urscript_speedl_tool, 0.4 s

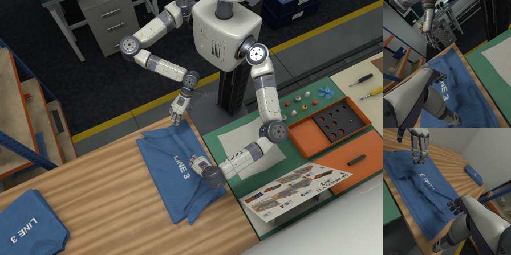R -96 1269 654, 0 100 0, -60 0 -80, 96, tips 15 -11 123, 21 104 125, 4 95 126, -13 89 124, -27 80 110. L 6 1279 375, 0 100 0, 55 0 -84, 96, tips 15 12 123, 21 -106 124, 4 -106 125, -13 -107 122, -27 -101 104. Base. Camera 2201, -4 91 42, 100 4 0

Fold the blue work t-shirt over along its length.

speedl(in_tool([0.000, 0.000, 0.002, 0.00, 0.00, 0.00]), a=5) # right
rq_move(10) # right
set_thumb([-0.002, 0.023, 0.002]) # right
set_index([0.000, -0.016, 0.002]) # right
set_middle([0.000, -0.007, -0.001]) # right
set_ring([0.000, -0.004, -0.003]) # right
set_little([0.006, -0.007, 0.003]) # right
speedl(in_tool([0.001, 0.003, 0.000, 0.00, 0.00, -0.04]), a=5) # left
rq_move(9) # left
set_thumb([0.000, -0.025, 0.004]) # left
set_index([0.000, 0.017, 0.001]) # left
set_middle([-0.001, 0.017, 0.000]) # left
set_ring([0.000, 0.017, 0.000]) # left
set_little([0.000, 0.020, 0.011]) # left
set_base([0.000, 0.000, 0.000])
